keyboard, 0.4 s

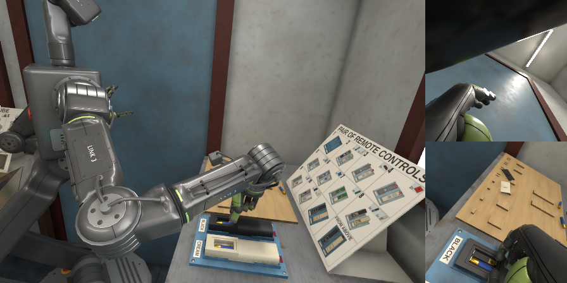R 82 386 486, -20 97 -14, 12 16 98, 6, tips 18 32 106, 18 63 108, 6 43 74, -10 42 65, -21 40 59. L -367 172 927, 82 -49 29, 50 86 6, 96, tips 15 12 123, 21 -106 124, 4 -106 125, -13 -107 122, -28 -104 102. Base. Camera 435, 3 33 94, 100 -8 0

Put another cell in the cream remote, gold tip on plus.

R> d1 f1 w2 ring 0 0 1 little 0 -1 1
